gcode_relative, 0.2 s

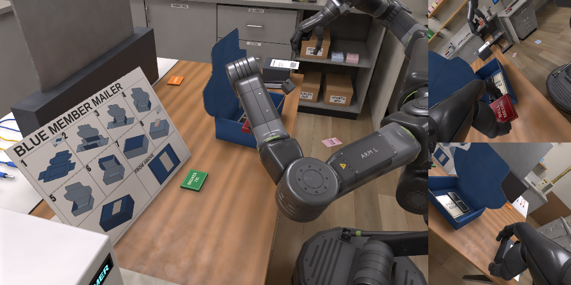R 430 -217 193, 0 0 -100, 94 34 0, 49, tips 15 14 124, 23 79 125, 6 79 125, -10 40 66, -21 39 59. L 435 212 120, 0 1 -100, -19 98 1, 53, tips 15 -12 125, 24 -80 125, 7 -80 125, -10 -42 56, -22 -42 51. Base. Camera 142 959 637, 40 -70 -59, -87 -49 0

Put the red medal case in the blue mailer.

T1 G91 G1 X0.0 Y0.0 Z0.0 A0.0 B0.0 C0.0 S49.3
T2 G91 G1 X10.4 Y-44.6 Z-1.0 A-0.3 B0.1 C0.8 S38.4
